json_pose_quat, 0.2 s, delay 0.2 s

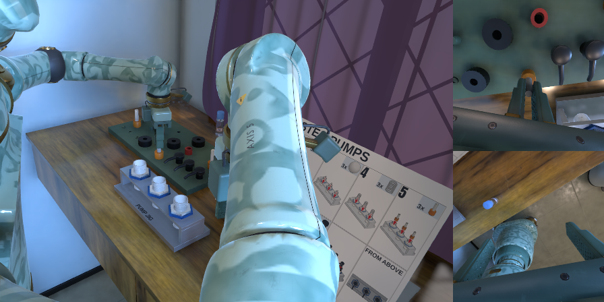R 441 -233 283, 0 0 -100, 0 -100 0, 110. L 496 405 70, 0 0 -100, -5 -100 0, 11. Base. Camera 259 -546 614, 37 78 -50, 92 -39 8
{"right": {"position": [0.441, -0.233, 0.283], "rotation": [0.000, -1.000, 0.000, 0.001], "gripper": 0.110}, "left": {"position": [0.496, 0.405, 0.070], "rotation": [0.000, -1.000, 0.026, 0.001], "gripper": 0.011}, "base": [0.000, 0.000, 0.000]}

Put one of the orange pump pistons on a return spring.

{"left": {"position": [0.496, 0.406, 0.076], "gripper": 0.000}}
